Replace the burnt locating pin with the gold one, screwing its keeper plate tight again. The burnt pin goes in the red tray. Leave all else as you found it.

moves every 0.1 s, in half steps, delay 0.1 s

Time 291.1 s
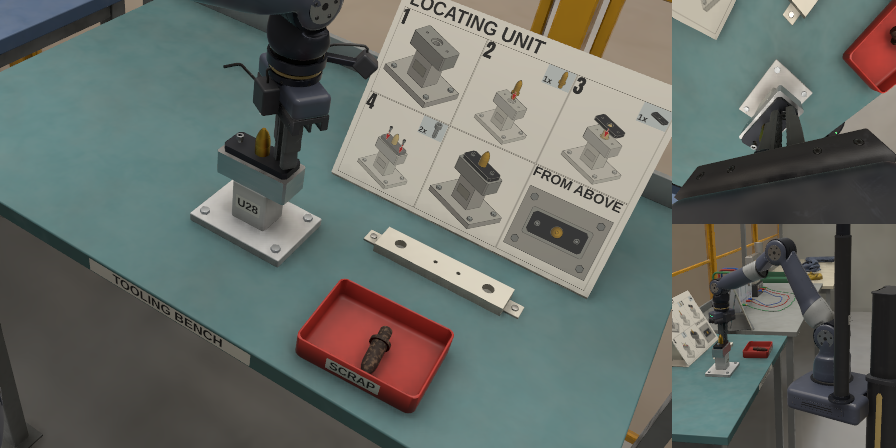C542 R500648444500600500545500411008e442552397

hold
hold
R498500499500550500500
R498500499500600500500
R498500499500618500500
R498500499500620500500
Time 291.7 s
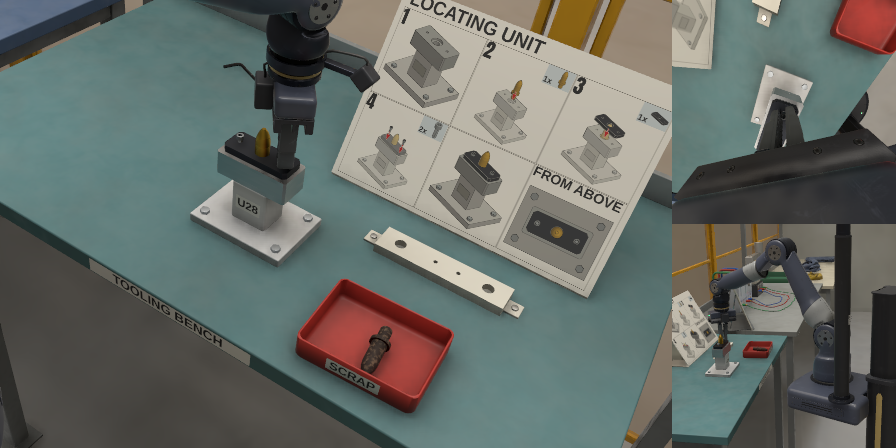C542 R500648444500600500487500401008e442552397

R498500499499620502500
R498500499499618502500
R498500499500618500500
R498500499500618500500
R498500499500620500500
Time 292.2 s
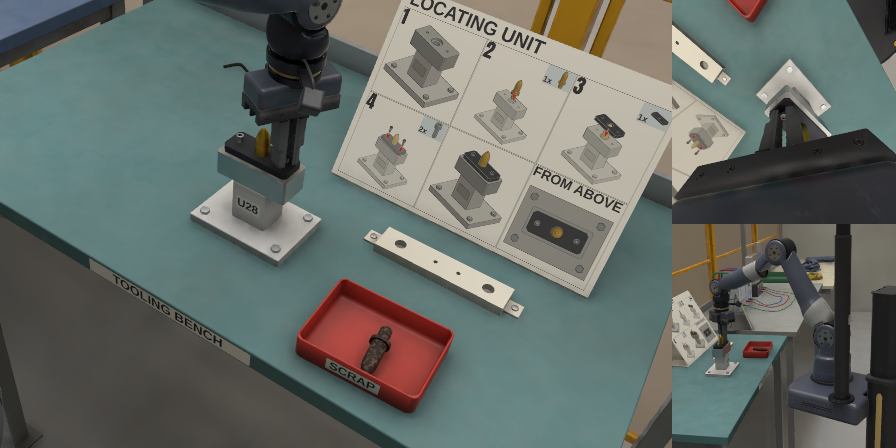C542 R500648444500600500405500469008e442552397

R498500499500620500500
R498500499502620501500
R498500499502620501500
R498500499502618501500
R498500499500616500500
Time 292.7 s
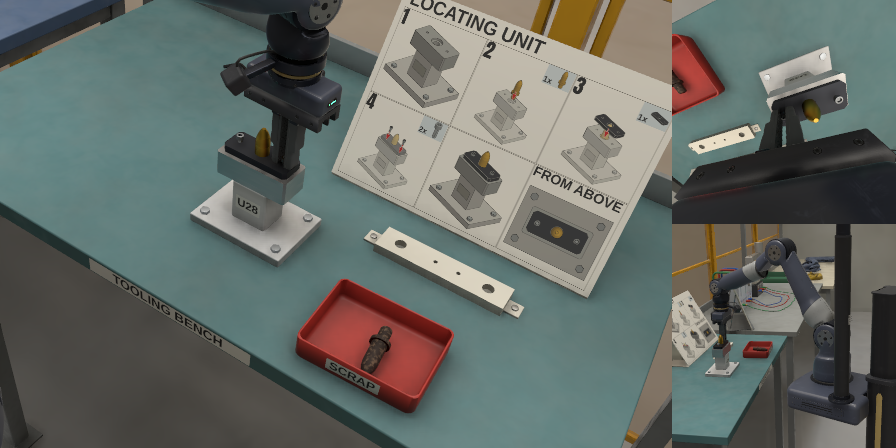C542 R500648444501600500432500573008e442552397

R498500499500618500500
R498500499502620501500
R498500499502620501500
R498500499502618501500
R498500499500618500500
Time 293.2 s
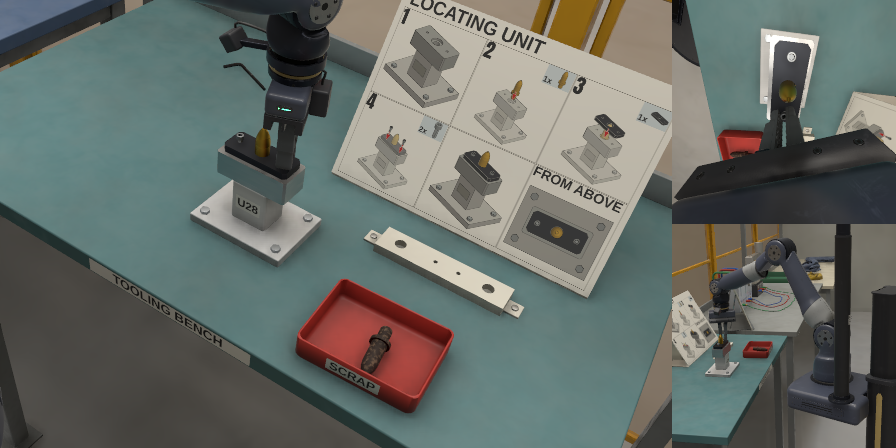C542 R500648444500600500536500593008e442552397

R498500499500618500500
R498500499502620501500
R498500499502618501500
R498500499500620500500
R498500499500620500500
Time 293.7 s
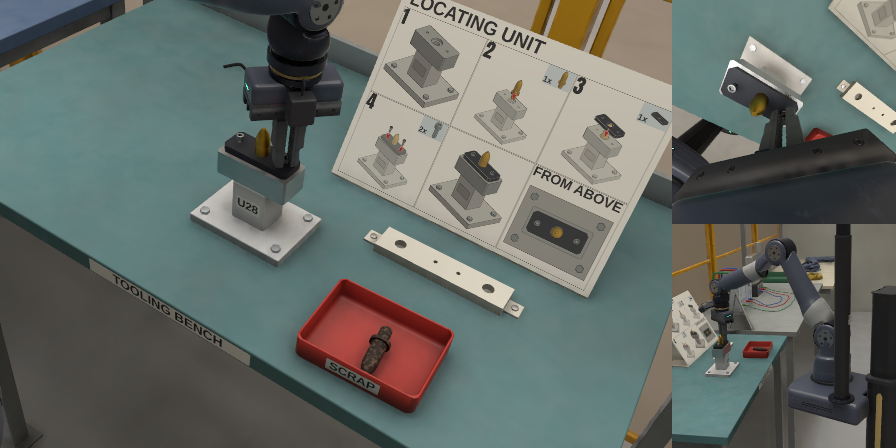C542 R500649444500600500600500508008e442552397

R498500499500618500500
R498500499500608500510
R498500499500568500507
R498500499500526500500
hold
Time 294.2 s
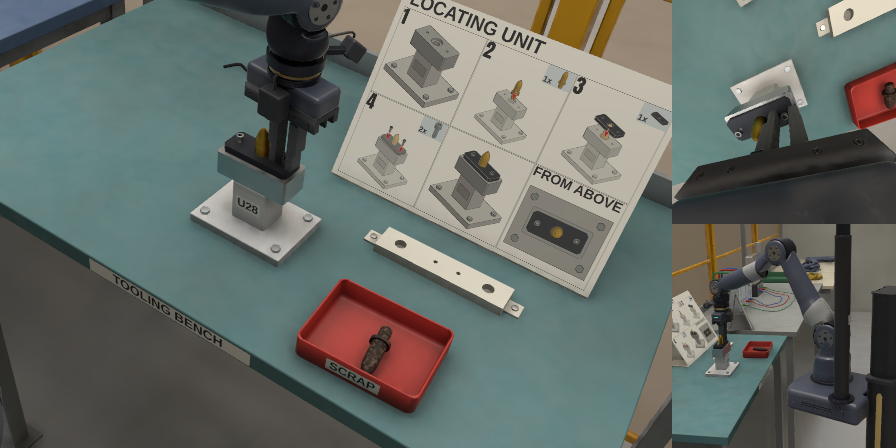C542 R500649444500600500578500437015e442552397

R499498497500492500500
R499498497500450500500
R501498498500404500500
R501498498500384500500
R498498499500380500500
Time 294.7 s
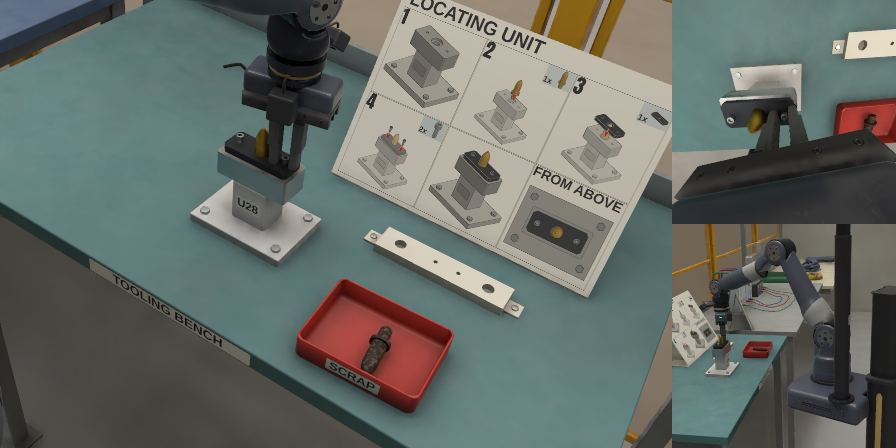C542 R500649444500600500600500503015e442552398

R498498499502382501500
R499498497502382501500
R499500497501380498500
R499500497501380498500
R498498499500382500500
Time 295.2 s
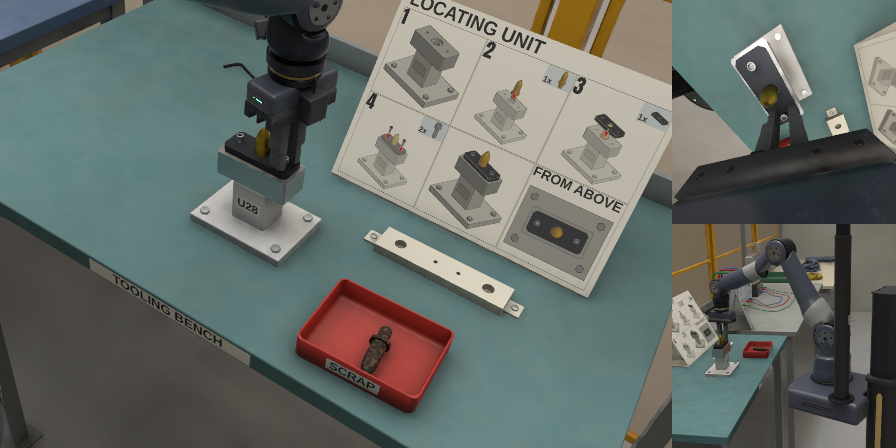C542 R500649444500600500550500586015e442552397

R499498497500382500500
R499498497500382500500
R499498497500382500500
R498500499500380500500
R498500499500380500500
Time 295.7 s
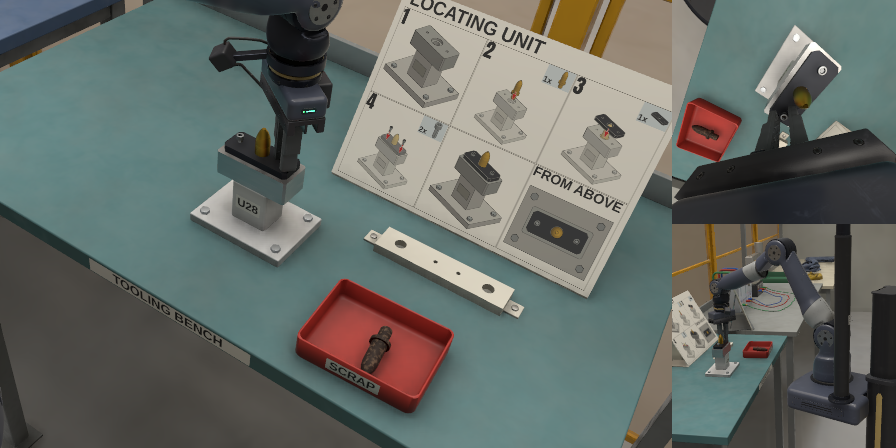C542 R500649444500600500444500583015e442552397

R498498499500380500500
R499498497500384500500
R499498497500382500500
R499498497500380500500
R498498499500382500500
